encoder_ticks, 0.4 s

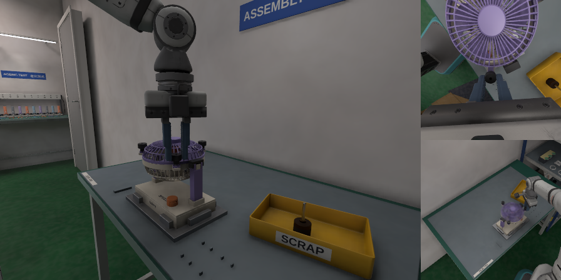R joints 43 13 106 0 61 -95, 399 -322 169, -1 0 -100, 78 -63 -1, 21. Torso joints 372. Base. Camera 98 -593 275, 83 53 -19, 54 -84 1
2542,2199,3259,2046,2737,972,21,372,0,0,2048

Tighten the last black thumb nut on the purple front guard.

2540,2193,3267,2047,2735,1574,35,372,0,0,2048
